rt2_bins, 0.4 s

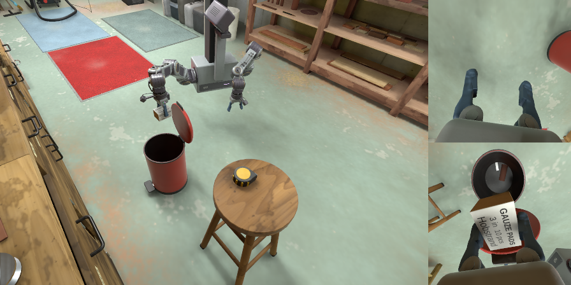R 442 -435 613, 0 0 -100, -94 -34 0, 57. L 367 23 473, 0 0 -100, 0 -100 0, 72. Base. Camera 1431 -506 1381, -65 24 -72, 32 95 3

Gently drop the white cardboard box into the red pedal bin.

0 127 117 96 134 118 154 60 128 128 128 128 128 128 0 128 128 128
